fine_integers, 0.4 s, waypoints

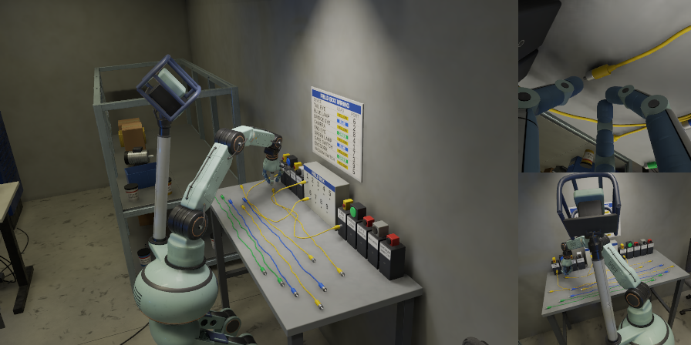R 522 332 63, 5 24 -97, -100 -5 -6, 20, tips 0 -34 147, 8 5 146, -8 5 146. Base. Camera -449 -1506 937, 41 84 -37, 88 -46 -7
52166,33225,6273,-21260,20069,1961,1955,0,-3394,14684,841,492,14635,-812,520,14637,0,0,0

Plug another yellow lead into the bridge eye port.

52015,33259,5414,-20319,20957,1827,1907,0,-3374,14650,829,461,14617,-766,481,14634,25,1,-1
